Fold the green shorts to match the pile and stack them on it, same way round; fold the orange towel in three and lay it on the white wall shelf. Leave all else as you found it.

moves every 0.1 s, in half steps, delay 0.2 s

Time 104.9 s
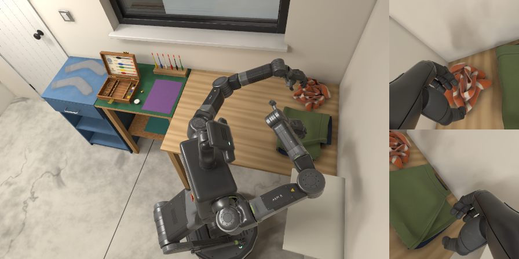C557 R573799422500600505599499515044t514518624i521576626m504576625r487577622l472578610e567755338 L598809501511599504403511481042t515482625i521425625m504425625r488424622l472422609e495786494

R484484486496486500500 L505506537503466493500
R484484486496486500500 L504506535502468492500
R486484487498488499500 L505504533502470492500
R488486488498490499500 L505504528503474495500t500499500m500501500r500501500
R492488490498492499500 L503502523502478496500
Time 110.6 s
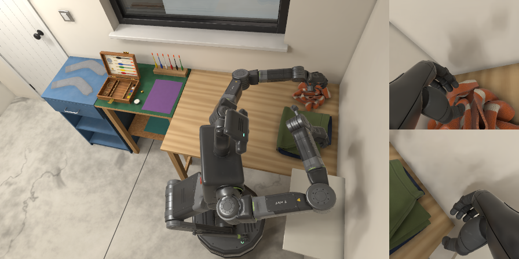C557 R593794405501600500600499508044t514518624i521576626m504576625r487577622l472578610e572751323 L635829510524597505405525480031t515476624i521430625m504430625r488429622l473427609e522791509

L519506493501508498500
hold
L499496497
hold
hold
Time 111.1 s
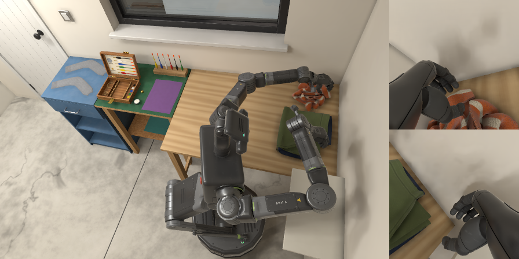C557 R593794405501600500600499508044t514518624i521576626m504576625r487577622l472578610e572751323 L642832509525597503404526489030t515475624i521431625m504431625r488430622l472428609e528793505

hold
L503508503
L507518508
L509526509
L509524509
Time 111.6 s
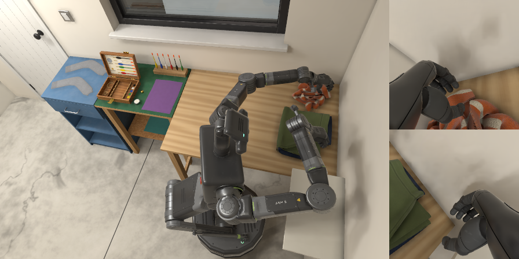C557 R593793405501600500600499508044t514518624i521576626m504576625r487577622l472578610e572751323 L643834510526597503404526488030t515476624i521431625m504431625r488430622l472428609e529794504

L509524509
L509522509
L506522505e513504491
L503520499
L498518499
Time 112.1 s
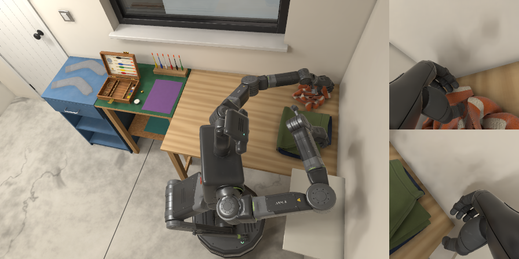C557 R593794405501600500600499508044t514518624i521576626m504576626r487577622l472578610e572751323 L646841512526597503404526488030t515476624i521431625m504431625r488430622l472428609e532796502

L497520497
L497520497
L499518497t500498500i500502500m500502500r500502500l500502500
L501510498t500495499m500501500r500505500l500506500
L501504498t501484496i500507498m500504499r500505500
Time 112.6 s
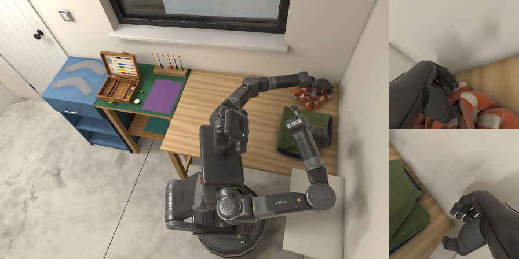C557 R593793405501600500600499508044t514518624i521576626m504576625r487577622l472578610e572751323 L646846512526597503404526488030t515476624i521431625m504431625r488430622l473428609e533798500

L501500498t503473491i500514496m500507498r500505500l500505500
L501498498t504470488i500516495m500509497
L501498498i500512496m500508497r500504500l500503500
L501498498t502484493i499511497m500507499r500504500l500503500
L501498498t502484493i499513496m500505499r500504500l500504500
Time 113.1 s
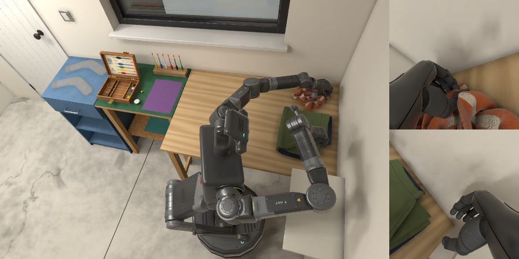C557 R593794405501600500600499508044t514518624i521576626m504576625r487577622l472578610e572751323 L647848512526597503404526488000t517455619i521440623m504439623r488436622l472435609e534799499

L501498498t502484492i499514496m500505499r500504500
L501500498t502482491i499516495m500506499r500505500l500504500
L502500496
L502500496t503481490i499517494m501506498r500504500l500503500
L501500498t503480490i500517494m501506498r500504500l500503500
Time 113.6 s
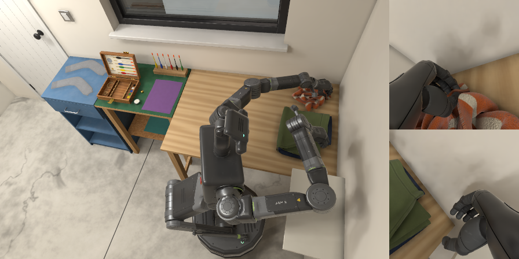C557 R593794405501600500600499508044t514518624i521576626m504576625r487577622l472578610e572751323 L648848512526597503404526489000t516454620i520440624m504443623r488441622l472440609e535799499

L501500498t503479490m501506498
L501500498t503479489i500518493
Lt503478489m500507497r500503499l500502500
L499500497i499519493m500508497
hold
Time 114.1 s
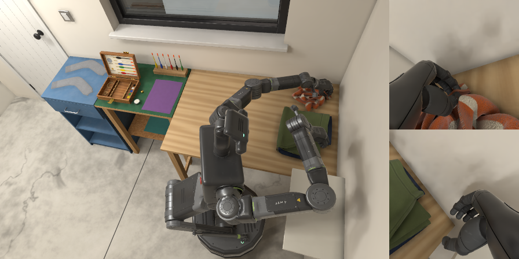C557 R593794405501600500600499508044t514518624i521576626m504576625r487577622l472578610e572751323 L649848512526597503404526489000t517454620i521441625m505444624r487445622l472444609e536799498

Lt502478488i498520492r500502500l501501500
Lt502477488m501508497r500503500l501501500
Li497520492
Ll500501500
Lm500508496
Lt502476487i498521491l500501500
L495494497
L494482499t502476487r500502499l500501500
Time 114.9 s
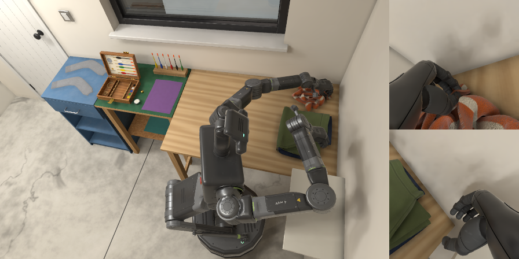C557 R593794405501600500600499508044t514518624i521576626m504576625r487577622l472578610e572751323 L649848512526597503404526489000t517454621i522441626m504445625r487447622l473447609e536799498

L491472500i492516493m501509496r500503500
L492464498i491513494l500501500
L493462497
L493462497i494516493
L490458498501500498500
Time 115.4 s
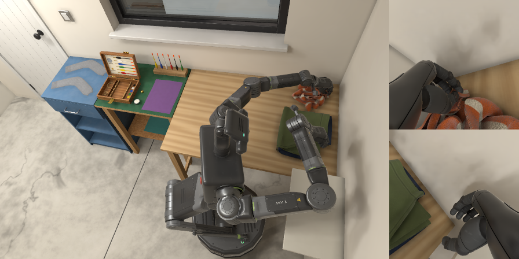C557 R593794405501600500600499508044t514518624i521576626m504576625r487577622l472578610e572751323 L648843512526597503404526488000t514451620i524446625m504445624r487450622l473448609e535797499

L486450496500500496500i498518492
L481442498501500494500t508478488m501511495
L479440497500500491500
L479438497500500491500l500501500
L479440497502500492500
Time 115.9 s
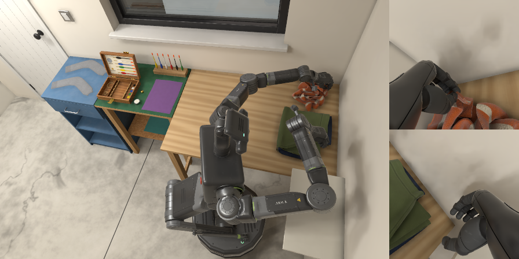C557 R593793405501600500600499508044t514518624i521576626m504576625r487577622l472578610e572751323 L645830512530595504405530488000t511451620i519443626m503444626r487450622l473448609e529793504

L481440498502500492500e474476519
L481440498502500492500
L481440498502500492500
L480440495502500492500
L479440497500500491500
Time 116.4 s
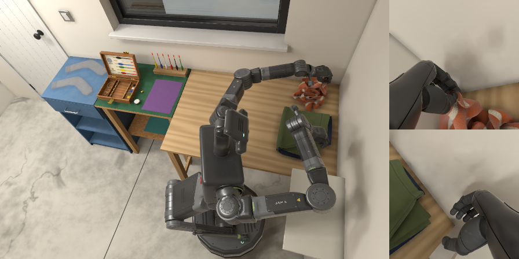C557 R593794405500600500600499508044t514518624i521576626m504576626r487577622l472578610e572751323 L641817512536593505407536489000t511451620i519443626m503444626r487450622l472449609e524789508

L479440497500502491500
L479438497502500492500
L478436496502500490500
L477434498501500487500
L475432497501500487500
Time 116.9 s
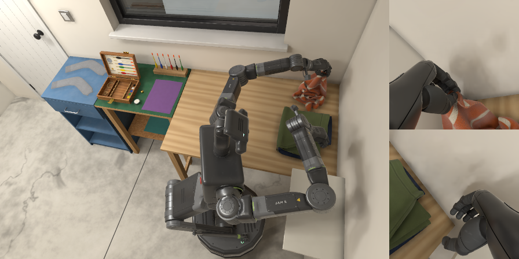C557 R593794405500600500600499508044t514518624i521576626m504576625r487577622l472578610e572751323 L636802512543590505410543489000t511451620i519443626m503444625r487450622l473449609e518785512

L476434495501500487500
L475434497501500487500
L476434495500500485500
L475434497502500486500
L475434497501500487500
